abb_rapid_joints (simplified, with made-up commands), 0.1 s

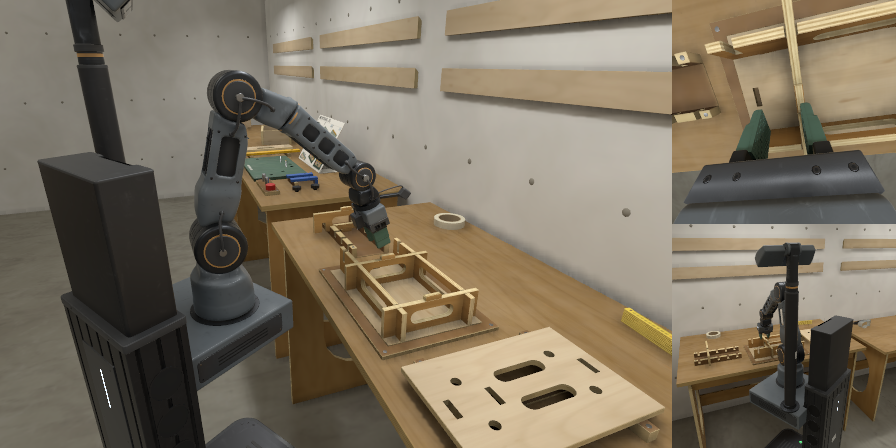R joints 27 5 126 -3 29 6, 420 -191 134, 29 -18 -94, -51 -86 0, 40. Torso joints 471. Base. Camera -435 -729 563, 73 58 -36, 62 -78 0
MoveAbsJ [27.3,5.2,125.5,-2.5,29.4,5.6], v10, fine, tool0;
g_MoveTo 39.7;
Set_torso [470.9];
Set_base [0.0,0.0,0.0];

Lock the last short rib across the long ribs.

MoveAbsJ [19.6,4.3,123.0,-6.9,33.4,16.4], v400, fine, tool0;
Set_base [0.3,0.0,0.0];
